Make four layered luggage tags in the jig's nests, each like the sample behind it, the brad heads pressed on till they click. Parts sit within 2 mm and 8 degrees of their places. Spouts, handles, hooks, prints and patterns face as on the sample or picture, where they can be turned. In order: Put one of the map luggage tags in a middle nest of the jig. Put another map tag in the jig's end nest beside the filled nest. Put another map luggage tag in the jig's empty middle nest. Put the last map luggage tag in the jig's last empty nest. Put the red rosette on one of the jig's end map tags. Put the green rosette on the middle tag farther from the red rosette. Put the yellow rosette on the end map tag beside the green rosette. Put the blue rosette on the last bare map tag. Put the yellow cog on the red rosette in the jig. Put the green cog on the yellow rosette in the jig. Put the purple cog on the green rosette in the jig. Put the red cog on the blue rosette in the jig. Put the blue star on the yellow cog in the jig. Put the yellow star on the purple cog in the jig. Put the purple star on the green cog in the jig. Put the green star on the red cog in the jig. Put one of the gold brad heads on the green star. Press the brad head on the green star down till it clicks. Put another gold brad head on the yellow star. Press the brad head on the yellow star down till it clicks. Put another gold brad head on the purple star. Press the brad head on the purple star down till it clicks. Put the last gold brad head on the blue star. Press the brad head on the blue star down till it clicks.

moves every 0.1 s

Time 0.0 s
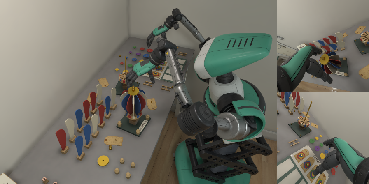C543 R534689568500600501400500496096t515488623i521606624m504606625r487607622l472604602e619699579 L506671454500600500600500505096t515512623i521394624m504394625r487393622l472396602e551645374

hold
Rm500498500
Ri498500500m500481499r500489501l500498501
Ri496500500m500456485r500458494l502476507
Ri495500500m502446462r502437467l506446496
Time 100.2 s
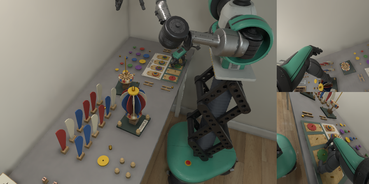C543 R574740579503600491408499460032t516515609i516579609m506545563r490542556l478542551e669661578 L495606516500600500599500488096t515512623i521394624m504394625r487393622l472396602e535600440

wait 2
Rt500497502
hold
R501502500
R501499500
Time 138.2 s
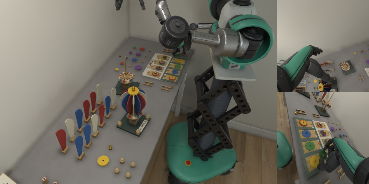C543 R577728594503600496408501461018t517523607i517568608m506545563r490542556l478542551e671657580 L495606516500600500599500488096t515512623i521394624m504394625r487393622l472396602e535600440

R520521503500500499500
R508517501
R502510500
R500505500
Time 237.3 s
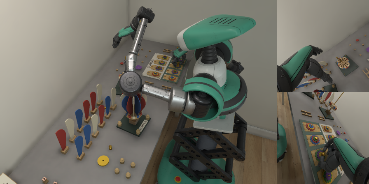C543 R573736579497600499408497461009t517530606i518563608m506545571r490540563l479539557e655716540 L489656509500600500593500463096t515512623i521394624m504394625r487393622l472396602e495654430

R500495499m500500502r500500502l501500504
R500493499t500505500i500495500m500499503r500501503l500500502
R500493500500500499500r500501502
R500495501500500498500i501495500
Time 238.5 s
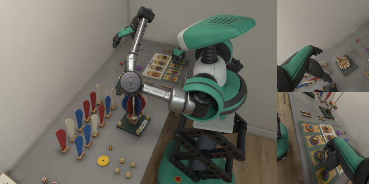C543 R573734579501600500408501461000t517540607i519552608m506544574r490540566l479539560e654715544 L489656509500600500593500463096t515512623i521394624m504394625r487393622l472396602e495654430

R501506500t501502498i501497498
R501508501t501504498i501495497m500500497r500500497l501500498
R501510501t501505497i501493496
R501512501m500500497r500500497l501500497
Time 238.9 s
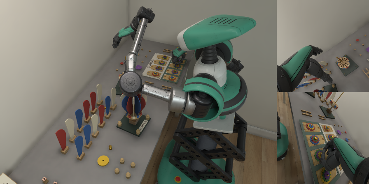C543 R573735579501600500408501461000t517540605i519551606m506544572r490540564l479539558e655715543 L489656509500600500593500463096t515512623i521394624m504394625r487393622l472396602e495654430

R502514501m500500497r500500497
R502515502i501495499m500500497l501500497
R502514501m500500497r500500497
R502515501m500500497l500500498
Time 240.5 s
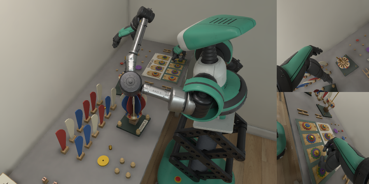C543 R574731583501600502406501465007t517531606i518562608m507543571r490540562l478539556e654714545 L489656509500600500593500463096t515512623i521394624m504394625r487393622l472396602e495654430

R506493548507511502500r500500502
R507498556508512502500r500500502l501500502
R507499557508512502500r500500502
R507500557508512502500r500500502
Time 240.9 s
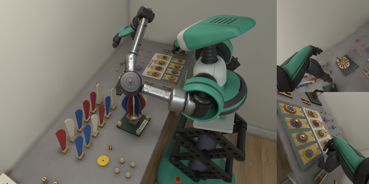C543 R577729607499599513402501483010t517529606i517565608m507543575r490540565l479539558e652713550 L489656509500600500593500463096t515512623i521394624m504394625r487393622l472396602e495654430

R507500558509512501500l500500501
R506500558509512500500l500500501
R506501557509512500500
R506503556509513500500
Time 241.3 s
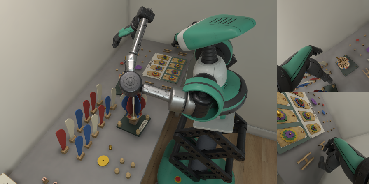C543 R580729630501597524400501499010t518529606i517565608m507543575r490540566l479539559e648711557 L489656509500600500593500463096t515512623i521394624m504394625r487393622l472396602e495654430

R506506553509512500500e493492514
R505511541508510500500
R503515526506508500500
R502514512
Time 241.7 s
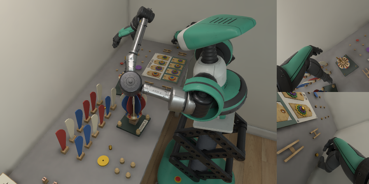C543 R582734645505595531401501513010t518529606i517565608m507543575r490540566l479539559e645709561 L489656509500600500593500463096t515512623i521394624m504394625r487393622l472396602e495654430

R500509504
R500505500501500500500
hold
hold
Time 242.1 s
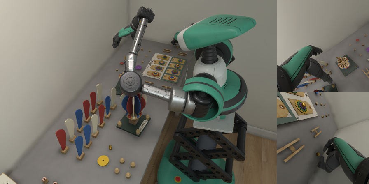C543 R582736646505594532401501513010t518529606i517565608m507543575r490540566l479539559e645710561 L489656509500600500593500463096t515512623i521394624m504394625r487393622l472396602e495654430

hold
hold
hold
R500500500
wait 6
R500499500
hold
hold
hold
R500504500
R500508500501500500500
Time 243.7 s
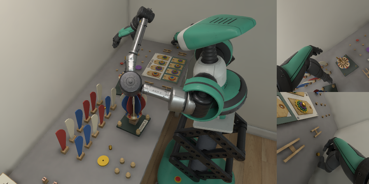C543 R582736646505594532401501513010t518529606i517565608m507543575r490540566l479539559e645710561 L489656509500600500593500463096t515512623i521394624m504394625r487393622l472396602e495654430

R500512500
R500512500
R500510500
R500507500t500503500i500497500
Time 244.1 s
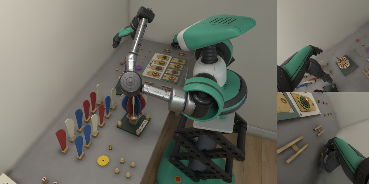C543 R582741646505594533401501513010t518529606i517565608m507543575r490540566l479539559e645711559 L489656509500600500593500463096t515512623i521394624m504394625r487393622l472396602e495654430

R500505500t500505500i501495500
R501503500i501495500
Ri501495500
R501501499t500502500i500495500
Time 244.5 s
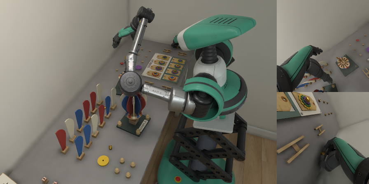C543 R582742646505594533401501513003t518533607i519560608m507543575r490540566l479539559e645712559 L489656509500600500593500463096t515512623i521394624m504394625r487393622l472396602e495654430

Rt500498500i500499500
Rt500500498i500498498m500500498r500500499l500500499
Rt501503497i501497498m500500497r500500497l501500497
Rm500500497
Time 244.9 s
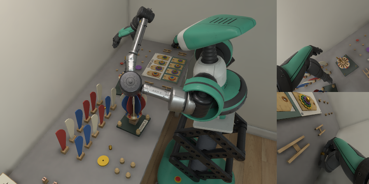C543 R582742646505594533401501513002t518534605i519558607m507544572r490540564l479539557e645712559 L489656509500600500593500463096t515512623i521394624m504394625r487393622l472396602e495654430

R500500500t500504499i500497499m500500497r500500497l501501497
Ri500496499m500500497r500500497
Rt500502500m500500497r500500497l500500498
Rt500501500i500498500m500500497r500500497l500500498
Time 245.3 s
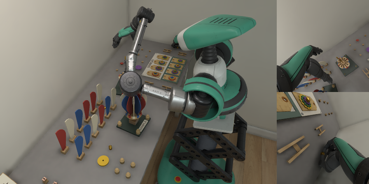C543 R582742646505594533401501513002t518534606i518558607m507544568r490540561l479540555e645712559 L489656509500600500593500463096t515512623i521394624m504394625r487393622l472396602e495654430

R500499500t500502499i500497499m500500497r500501498
R500496500l500501499
R500493501m500501498r500501499l500501499
R500487499500499500500t500501499i500498499m500501500r499501499
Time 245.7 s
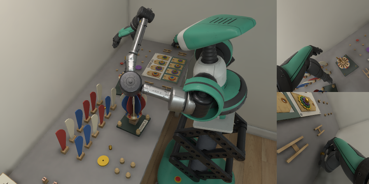C543 R582741646505594533401501513002t518534606i518558607m507544566r490541559l479541553e645711559 L489656509500600500593500463096t515512623i521394624m504394625r487393622l472396602e495654430

R500479495500496500500m500500501r500501500l500500501
R500473484500492500500r500500501
R500472468500488500500m500500502
R500477455500486499500
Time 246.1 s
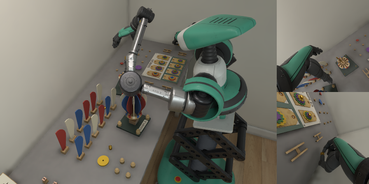C543 R582731640502594534400501503002t518534606i518558608m507544567r490541560l478541554e647710559 L489656509500600500593500463096t515512623i521394624m504394625r487393622l472396602e495654430

R499485447500486499500
R499492443500486499500t500502499i500497498m500500499
R499497442499485500500i501496498r500501499
R499501442499485500500m500500498r500501498l500500499
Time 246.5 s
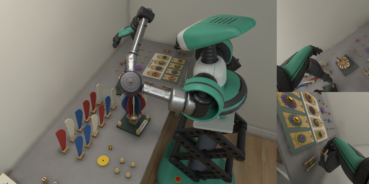C543 R581727615495594534402502480002t518534606i519558607m507544567r490542559l478541554e652714548 L489656509500600500593500463096t515512623i521394624m504394625r487393622l472396602e495654430

R499504443499485500500t500503498i501496498m500500497l500501498
R500507451499487499500t500503499r500501498
R500512465499489499500t500504499i500495499m500501498l500501498
R500513480499493500500r499501498
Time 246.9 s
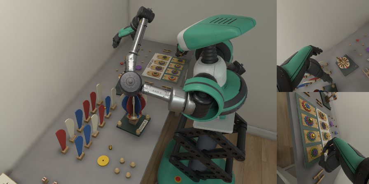C543 R580731598491594533407503464002t517534606i518557608m507545564r490543557l478542551e656716537 L489656509500600500593500463096t515512623i521394624m504394625r487393622l472396602e495654430

R499511492t501502499i501497499r499500499
R500507498499499500500t501501499m500499502r500499501l501499501
R500504500m500499503r500499503l501499502
Rl501499503
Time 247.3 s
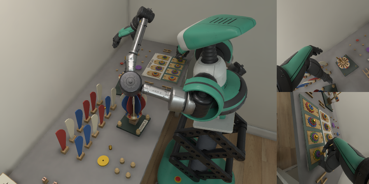C543 R580733596490594532407503463002t518534606i519558608m507544565r490542558l478541552e657716535 L489656509500600500593500463096t515512623i521394624m504394625r487393622l472396602e495654430

R500500500m500500502r500500502
hold
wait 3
R500501500499500503500
R500502501499500505500
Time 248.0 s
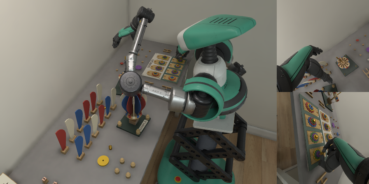C543 R580734596490594532407503463002t518534606i519558608m507544567r490542560l479541554e656717534 L489656509500600500593500463096t515512623i521394624m504394625r487393622l472396602e495654430

R501503501499500504500
R500504501499500502500
hold
R500502500t500501500i500498499
